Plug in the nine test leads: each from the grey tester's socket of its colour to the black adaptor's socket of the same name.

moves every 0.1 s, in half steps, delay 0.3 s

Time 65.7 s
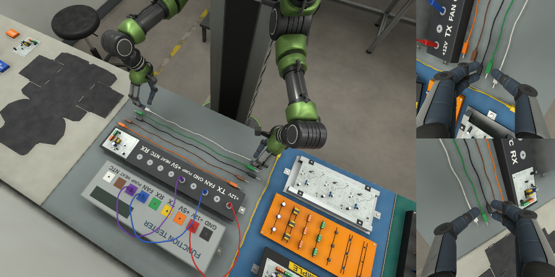C565 R440676371492591459438463431020t500481646i512518647m488518647e486605448 L543680312462590479528533590020t500519645i512482647m488482646e562608393

R490534516531482509500 L507520509503514463500
R493528508525484507500 L506518506502512471500
R498522506520488505500 L504514506502508477500
R499512502512492502500 L502510505501506485500
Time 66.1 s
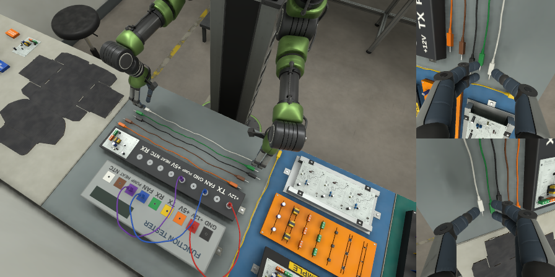C565 R437682375491597477448476418020t500481646i512518647m488518647e480608444 L546684314483597483542523588020t500519645i512482647m488482646e567609390

hold
hold
hold
hold
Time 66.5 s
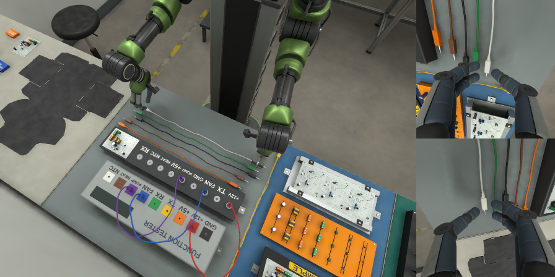C565 R437685376490598485453482413020t500481646i512518647m488518647e477609441 L546686315493598484548518586020t500519645i512482647m488482646e568609388

R502516501503500497500 L502512501505500498500
R503532499508500496500 L502524501508500494500
R503540499510500495500 L503536499510500495500
R501540498510500495500 L501538498510500495500
R500528500 L502528501
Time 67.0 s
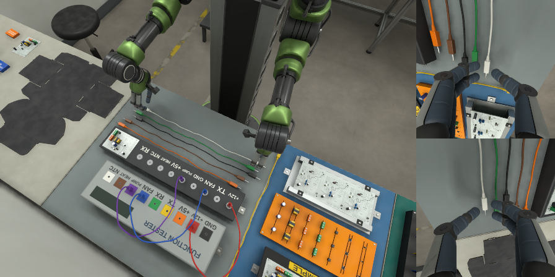C565 R437686376491599486453483413020t500481646i512518647m488518647e476609440 L546687315494599485548516586020t500519645i512482647m488482646e568610387

R501518503 L501516503
R506506508 L505506510
R508502513 L507502515
R510500519 L510500519
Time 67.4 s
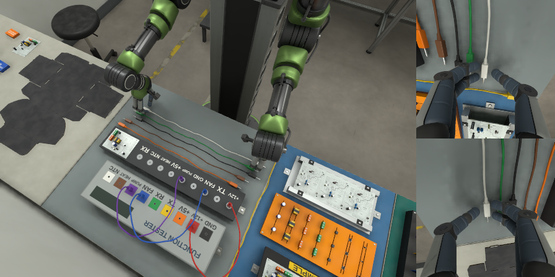C565 R437692376493599491453489412020t500481646i512518647m488518647e474610436 L547692314496599490549510587020t500519645i512482647m488482646e567610383

R510498520 L510498519
R507492515 L508490513
R504482508499500502500 L504482506498500499500
R499472496499502510500 L498474499493498495500
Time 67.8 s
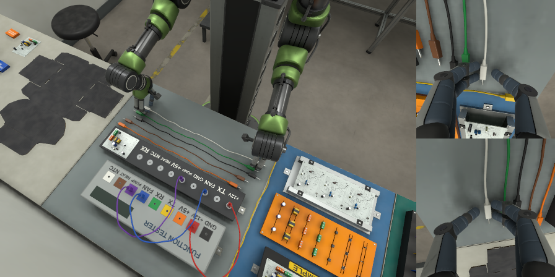C565 R438693377493599491453489412020t500481646i512518647m488518647e475610438 L548693317496599490549510587020t500519645i512482647m488482646e567610385

R497468490498502516500 L493468491486498491500
R497476490499502515500 L492476493
R499486496 L496484494491500495500
hold
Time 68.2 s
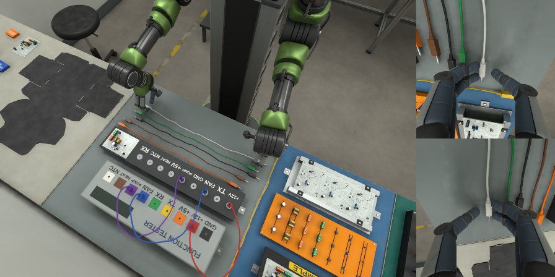C565 R438690378490599491453487413020t500481646i512518647m488518647e476609441 L548690317498599488548511587020t500519645i512482647m488482646e569609387

L500498500
hold
hold
hold
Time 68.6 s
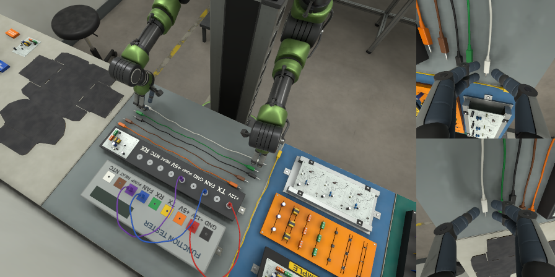C565 R438688377485598491453485413020t500481646i512518647m488518647e475609442 L547687316501599483548514586020t500519645i512482647m488482646e570609388

R499520497504502499500 L500520500504496499500
R499536497508502496500t500505500i500495500m500496500 L500540500508494496500t500496500i500505500m500504500
R499540497508502496500i500494500m500495500 L499540497t500495500i500506500
R499528497t500506500m500495500 L499530497m500504500
R500518500t500506500i500494500m500495500 L500518500t500495500i500506499m500505500
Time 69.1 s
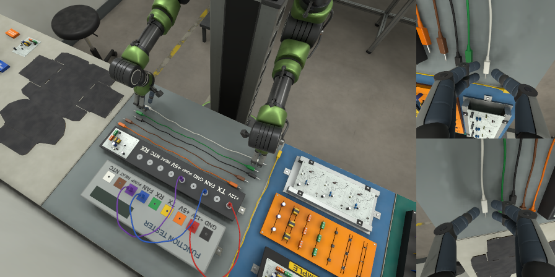C565 R438690377486599493452487413019t500482646i512517647m488518647e474609440 L547690316501599485547512587019t500518645i512483647m488483646e569610386

R501512503t500501500i500494500m500495500 L501512503t500495500i500506499m500505500
R500514500t500501500i500498499m500499500 L500514500t500501500i500501499m500501500
R500516500t500513494i500488494m500489495 L500516500t500489495i500511495m500510495
R499516497t500525486i500477488m500479489 L499516497t500477487i500522489m500521489
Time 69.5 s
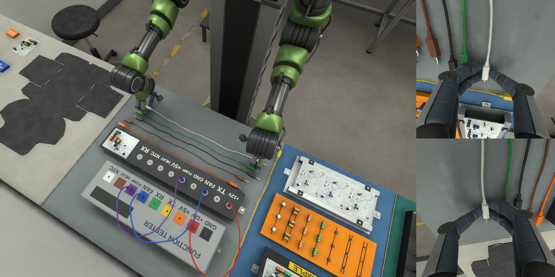C565 R438693377487599495452489413009t500487646i512513648m488513647e473610438 L547693316503599487546510588009t500513645i512488647m488487647e568610384

Rt500533478i500471483m500472484 Lt500468480i500529485m500528485
R498506495t500532479i500471484 L497504497
R499494496t500531480i500472485m500473486 L497492497t500470481m500526486
R501476496497500503500 L496476499497500501500i500527486
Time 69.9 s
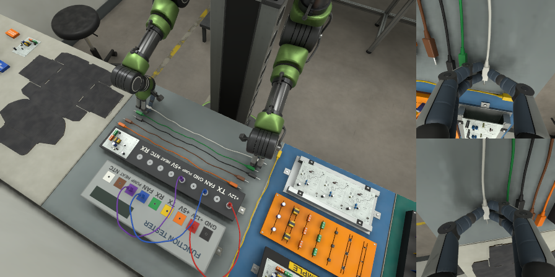C565 R438694377487599495452489413005t500490643i512512646m488512646e473610438 L547694317503599487546510588006t500511643i512489646m488488646e568610384

R503460497492500504500 L496460501495500502500
R506454502489500507500 L498452506490500505500
R508456503489500507500 L499456508489500507500
R506470502 L500470506
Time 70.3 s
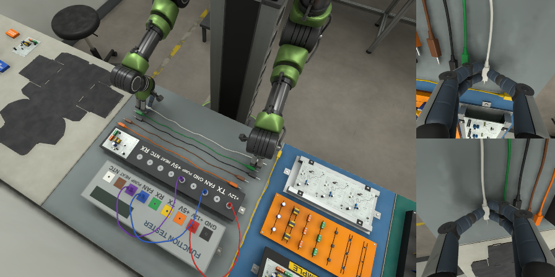C565 R438691376486599493452487413005t500490643i512512646m488512646e474610439 L547691316502599486546511588005t500511643i512489646m488488646e569610385

L499484502495500502500
R500494500
hold
hold
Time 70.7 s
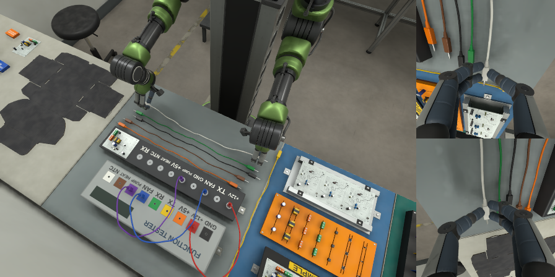C565 R439685377483598489452482414005t500490643i512512646m488512646e476608443 L547685317499598481546517587005t500511643i512489646m488488646e570609389

hold
hold
R504486499494504500500 L496486505498496506500
R506472496486508497500 L489472507493492513500
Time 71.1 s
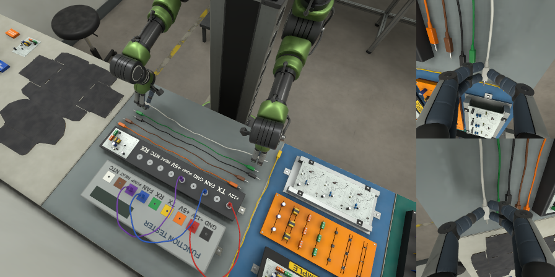C565 R438685376483598489452482414005t500490643i512512646m488512646e476608444 L546685316500598481546517587005t500511643i512489646m488488646e571609390

R509452493478514496500 L479454512491486520500
R512436491472520494500 L473440516488482528500
R513422488467524492500 L464424517488480534500
R515414482463526491500 L455416518488478538500
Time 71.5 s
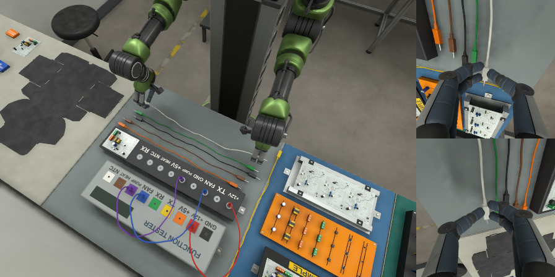C565 R439682376484597483449477417005t500490643i512512646m488512646e477608446 L545682317495597478541522588005t500511643i512489646m488488646e571608393

R513410475459528490500 L447412517489478543500
R513408471459528490500 L442412515490478545500
R511410464457528489500 L438412514492478546500
R510414461457528489500 L434414513494480547500
